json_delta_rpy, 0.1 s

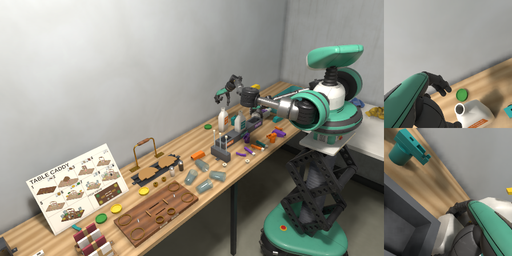R 581 -200 34, 8 -26 -96, 100 -4 9, 77, tips 15 3 124, 23 95 126, 6 95 125, -9 40 62, -21 39 56. L 681 80 225, 0 0 -100, -98 -21 0, 59, tips 15 -10 124, 23 -83 126, 6 -83 126, -10 -41 65, -21 -39 59. Base. Camera -483 1370 1100, 65 -55 -52, -68 -73 -7

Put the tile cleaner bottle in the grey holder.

{"right": {"grip": 0.65}}
